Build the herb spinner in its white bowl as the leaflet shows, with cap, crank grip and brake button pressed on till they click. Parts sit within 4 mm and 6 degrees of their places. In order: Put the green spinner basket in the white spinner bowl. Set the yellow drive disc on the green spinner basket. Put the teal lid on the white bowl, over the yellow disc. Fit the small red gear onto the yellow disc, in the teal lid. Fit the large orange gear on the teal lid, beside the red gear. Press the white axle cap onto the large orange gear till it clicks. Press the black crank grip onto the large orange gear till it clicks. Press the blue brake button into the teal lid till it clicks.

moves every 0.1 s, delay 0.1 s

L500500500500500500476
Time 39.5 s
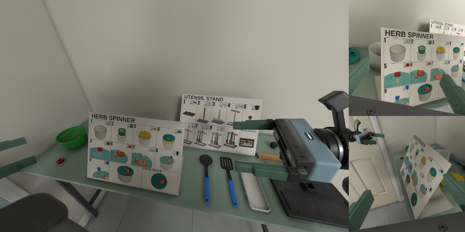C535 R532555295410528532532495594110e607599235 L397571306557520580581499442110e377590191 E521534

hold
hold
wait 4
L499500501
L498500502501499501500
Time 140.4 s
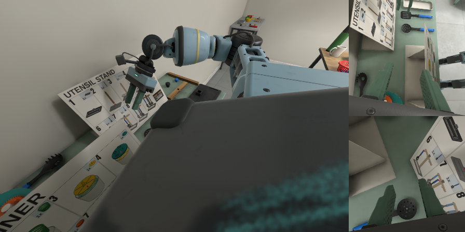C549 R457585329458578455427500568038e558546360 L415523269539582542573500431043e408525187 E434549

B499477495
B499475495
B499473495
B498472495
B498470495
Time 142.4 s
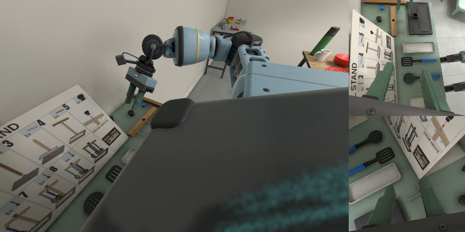C549 R457585329458578455427500568038e558546360 L415523269539582542573500431043e408525187 E434549

B497461492
B498461493
B498462493
B498463493
B498464494
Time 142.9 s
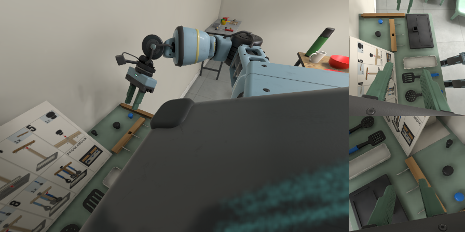C549 R457585329458578455427500568038e558546360 L415523269539582542573500431043e408525187 E434549

B498465494
B498466494
B498467494
B498468494
B498470494
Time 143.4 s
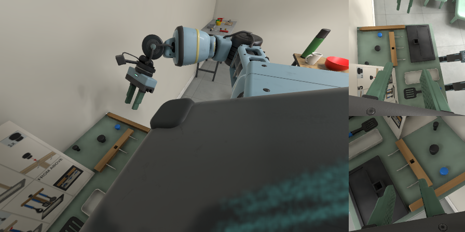C549 R457585329458578455427500568038e558546360 L415523269539582542573500431043e408525187 E434549

B498471495
B499473495
B499475495
B499477496
B498478496
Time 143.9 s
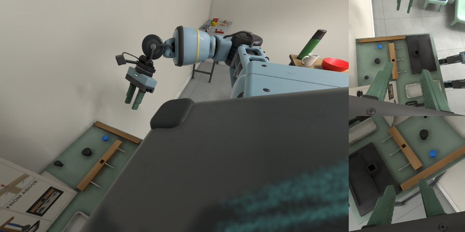C549 R457585329458578455427500568038e558546360 L415523269539582542573500431043e408525187 E434549

B499480496
B499482497
B499485497
B499487498
B499489498
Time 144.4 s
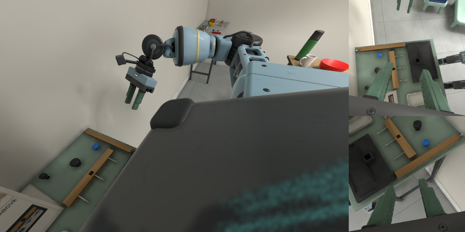C549 R457585329458578455427500568038e558546360 L415523269539582542573500431043e408525187 E434549

B500491498
B500493498
B500495499
hold
hold
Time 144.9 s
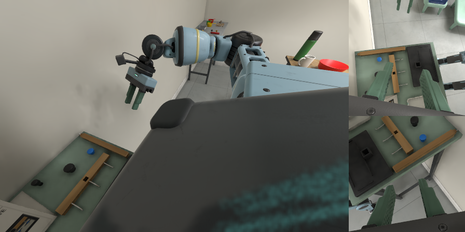C549 R457585329458578455427500568038e558546360 L415523269539582542573500431043e408525187 E434549

hold
hold
hold
hold
E509498
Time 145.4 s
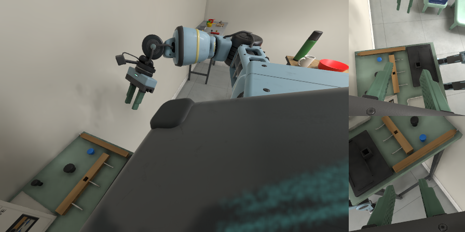C549 R457585329458578455427500568038e558546360 L415523269539582542573500431043e408525187 E434549

E531495
E563491
E597487
E623483
E639481
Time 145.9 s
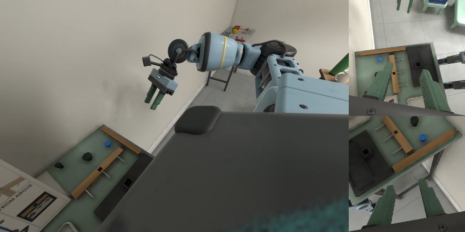C547 R481586335449578465444500583038e586547344 L426523286548582532556500417043e401526208 E447547

E642481
E633482
E611485
E578489
E544494
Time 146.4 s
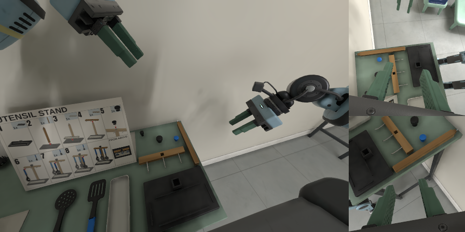C542 R557588319438578508513500599038e642549256 L484526319557582492487500401043e413528277 E488541

hold
hold
hold
hold
hold
hold
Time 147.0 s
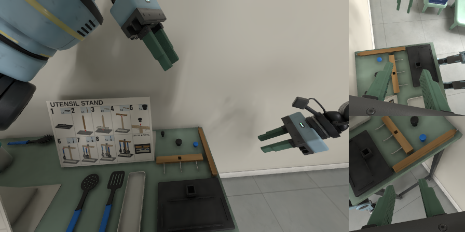C541 R571589309440578517528500596038e645549234 L498526321555582484472500404043e422529290 E497540

L503517502500498500500
L507536505500496500500
L511546509500494500500
L514547511500491500500
L517549512500488500500
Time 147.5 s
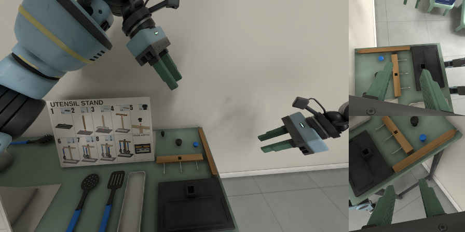C541 R571589309440578517528500596038e645549234 L502542323556582488479500402043e420537291 E497540

L519548513500486500500
L518548513500485501500
L516549514500486501500
L515549514501489500500
L515549514501491499500
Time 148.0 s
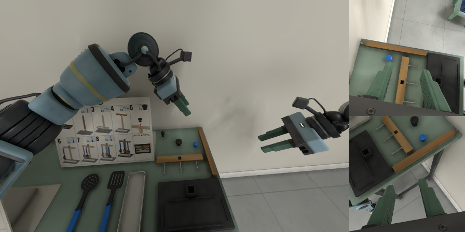C541 R571589309440578517528500596038e645549234 L511569331556583502505500400043e419551292 E497540

L516548514500492499500
L516548515500492500500
L517548515501493500500
L516549514501494500500
L515549513500495500500
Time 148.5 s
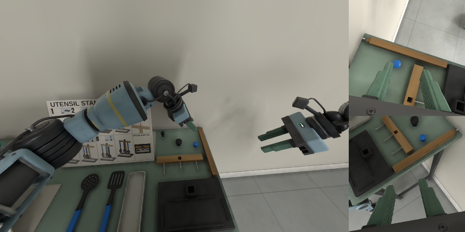C541 R571589309440578517528500596038e645549234 L520596339556582511519500402043e425564292 E497540

L513549512500496500500
L510546509500496500500
L507539506
L504523503501498500500
L501507501
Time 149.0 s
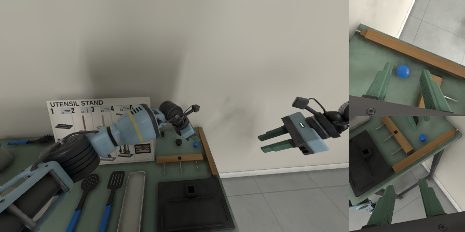C541 R571589309440578517528500596038e645549234 L526620344555582514525500403043e434575290 E497540

hold
hold
L503509501
L505519502
L506523502
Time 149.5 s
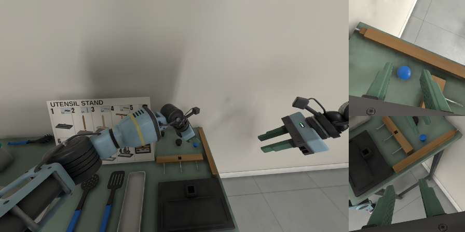C541 R571589309440578517528500596038e645549234 L527623344555582515526500403043e435577289 E497540

L504521502500500499500
L502517500
L501512500
L500506500
L500502500
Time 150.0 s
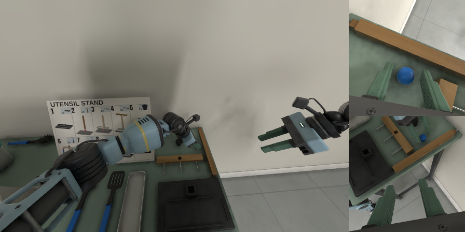C541 R571589309440578517528500596038e645549234 L529632345556582515526500403043e439581288 E497540

hold
L500500500500500500460
L500500500500500500460
L500500500500500500460
L500500500500500500470
hold
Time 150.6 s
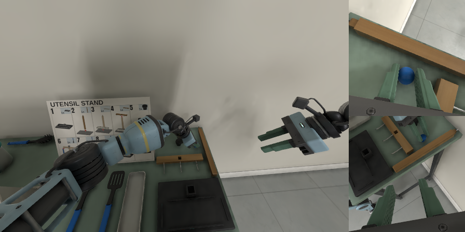C541 R571589309440578517528500596038e645549234 L529633345556582515526500403025e439582287 E497540

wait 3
L496485499500501500500
L491469497500503500500
L483460495499504500500
R498500501500501500500 L477457492499505500500
R486503508500505500500 L475455491500505500500
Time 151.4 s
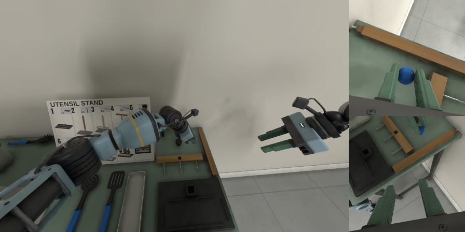C541 R571589309440578517528500596038e645549234 L525621344556582513523500403024e433577289 E497540

R473506515500509500500 L475455491500505500500
R463508520500510500500 L475456492499505500500
R457509522500509500500 L475455493499505500500
R455509524500506500500 L476455493500505501500
R456509525500504500500e479501545 L476455492500505501500
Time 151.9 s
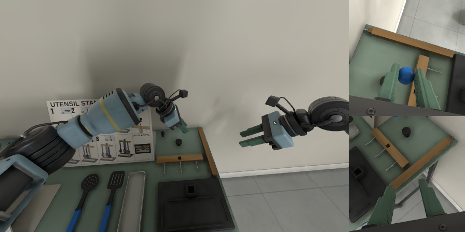C541 R555592318444578526541500591038e641551247 L511596339557582508514500401024e418566290 E497540

R458510525500504500500 L476455492499506500500
R458510526500503500500 L475455492499506500500
R458511526500503500500 L476454492500505500500
R458513526500503500500 L476455492500505500500
R459513527501503501500 L475455492500506500500
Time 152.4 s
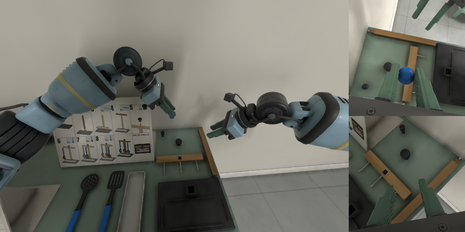C541 R531597331445579529547500588038e626552271 L497571334557582502504500400024e409554289 E497540

R459514527501503501500 L475455492500506500500
R460516526501504500500e461506529 L474456492499506500500e491475495
R460517526500505500500e460505526 L474457492499505500500
R461518526500505500500 L474456492500505500500
R462520526501505500500 L475457492500505500500
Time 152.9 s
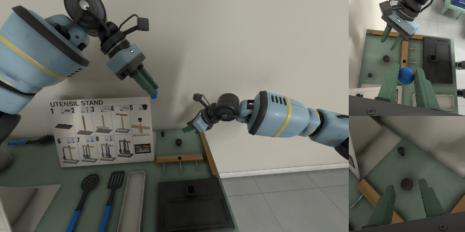C541 R508605346447578533553500585038e605556288 L483547330557582496493500400024e404542287 E497540

R463521526501505500500 L480459493500504500500
R463523524500506500500 L484466494500504501500
R468522521500506500500 L491480496
R474519518501506500500
R486512511
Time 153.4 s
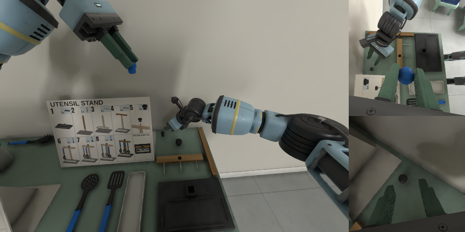C541 R487617358450578538561501579038e581563297 L473527326556582492485500401024e404531285 E497540

hold
R502500501500501500500 L501500500
hold
hold
hold
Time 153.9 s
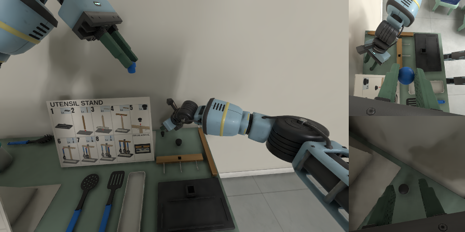C541 R483620361452578540564500577038e575565298 L473527326556582492486500401024e404531285 E497540

hold
R494508500
R487517500
R489522500
R495522501
R499519500
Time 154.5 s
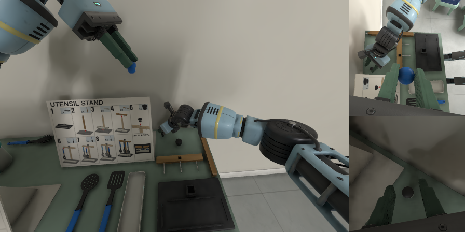C541 R480626361452578540564500577038e571569298 L473527326556582492486500401024e404531285 E497540

R500514500
R500508500e498500500
hold
hold
R500500499500500500463
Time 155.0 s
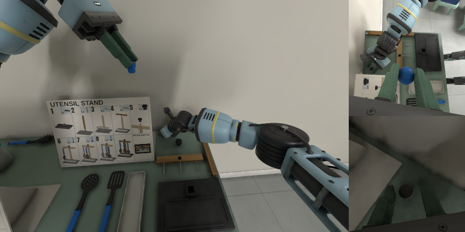C541 R479632361452578540564500577038e569571297 L473527326556582492486500401024e404531285 E497540

hold
hold
hold
hold
hold
R505488496501497501500
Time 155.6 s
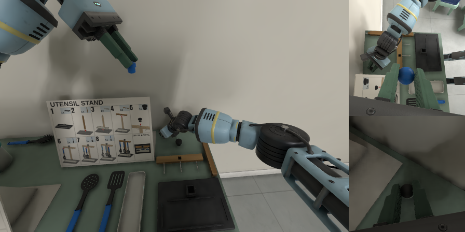C541 R479632361452578540564500577019e569571297 L473527326556582492486500401024e404531285 E497540

R510476490502493502500
R516467484502490502500
R520464480501488502500
R523463479500488502500
R525463479500489501500
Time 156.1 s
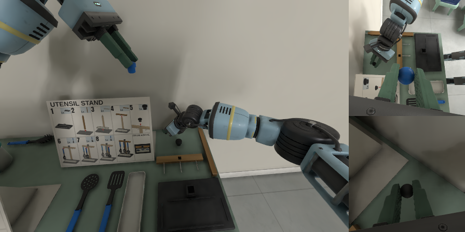C541 R486619355444575535553499585019e583565296 L473527326556582492486500401024e404531285 E497540

R527464478500491500500
R527464479499493499500
R528465480499494499500
R528465480499495499500e529480486
R529465481499496499500e527479485
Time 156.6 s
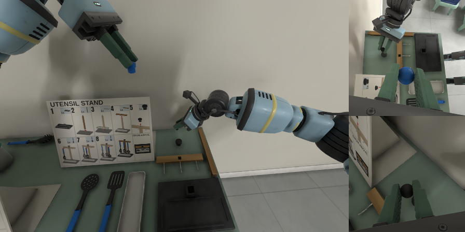C541 R501599343439575526539499592019e602556290 L473527326556582492486500401024e404531285 E497540

R528464481499497498500
R527463482499497498500
R526462483
R524460485499499499500
R521459487
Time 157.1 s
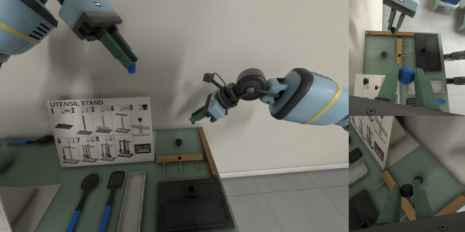C541 R516580333440577523534499594019e616546281 L473527326556582492486500401024e404531285 E497540

R516460489499500500500
R512465492
R507480496
R502494499
hold
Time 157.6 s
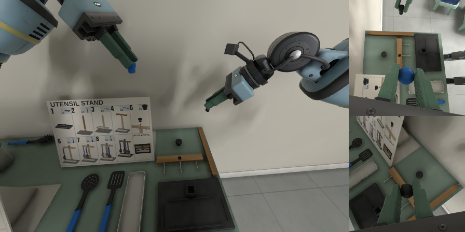C541 R525561328441578522534500594019e621540276 L473527326556582492486500401024e404531285 E497540

hold
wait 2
B500501500
B500502501
B500505501
B500507502
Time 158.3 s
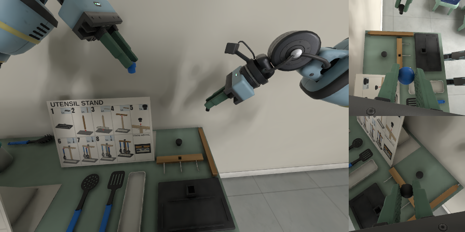C541 R525561328441578522534500594019e620540276 L473527326556582492486500401024e404531285 E497540

B501510502
B501512503
B501515504
B501517504
B501519504
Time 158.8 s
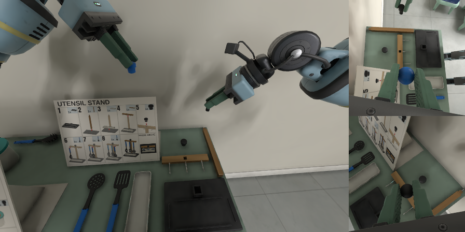C541 R525561328441578522534500594019e620540276 L473527326556582492486500401024e404531285 E497540

B501521505
B501524506
B501526506
B501527507
B501529507
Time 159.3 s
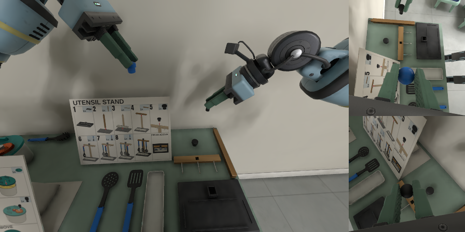C541 R525561328441578522534500594019e621540276 L473527326556582492486500401024e404531285 E497540

B501531508
B501532508
B501533508
B502535508
B502536509
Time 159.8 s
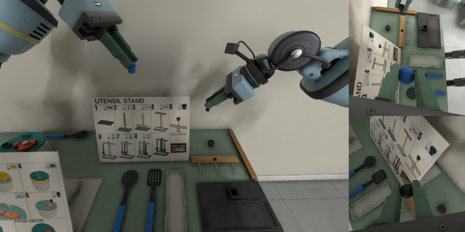C541 R525561328441578522534500594019e621540276 L473527326556582492486500401024e404531285 E497540

B501537509
B501538509
B502538509
B502539510
B501539510
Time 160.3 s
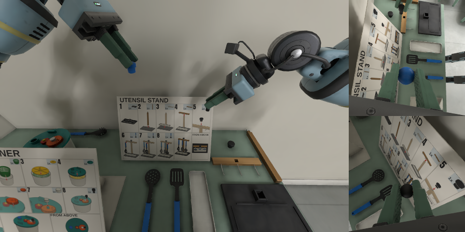C541 R525561328441578522534500594019e621540276 L473527326556582492486500401024e404531285 E497540

B501540510
B502540510
B502539510
B502539509
B501539509
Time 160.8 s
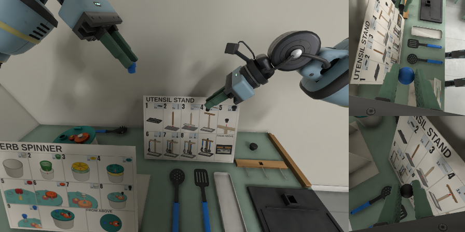C541 R525561328441578522534500594019e621540276 L473527326556582492486500401024e404531285 E497540

B501538509
B501537509
B502536509
B502535509
B502534509
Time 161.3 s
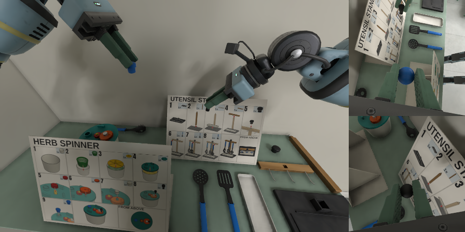C541 R525561328441578522534500594019e621540276 L473527326556582492486500401024e404531285 E497540

B501533508
B501532507
B501530507
B501528507
B501526507
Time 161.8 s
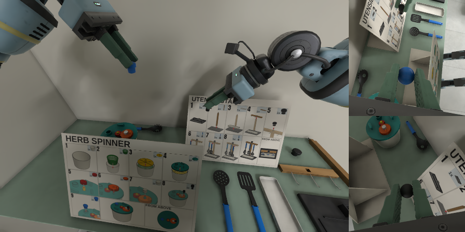C541 R525561328441578522534500594019e621540276 L473527326556582492486500401024e404531285 E497540

B501524506
B501522505
B501520505
B501518505
B501516504
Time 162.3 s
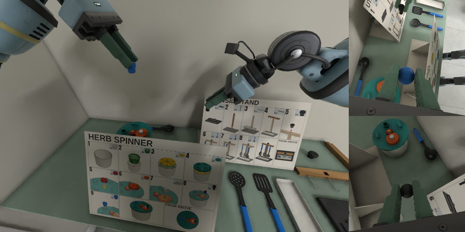C541 R525561328441578522534500594019e621540276 L473527326556582492486500401024e404531285 E497540

B501513503
B500511502
B500509502
B500506502
B500503501
